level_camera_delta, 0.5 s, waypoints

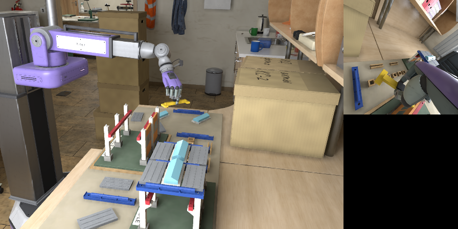R 26 460 1261, 0 100 1, 42 0 -91, 0, tips 15 36 121, 17 60 122, 7 32 70, -8 28 65, -17 31 57. Base. Camera 673, 1 38 92, 100 -2 0

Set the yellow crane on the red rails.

R364499462500561501500t502515494i502489497m500500500r500500500l500500501
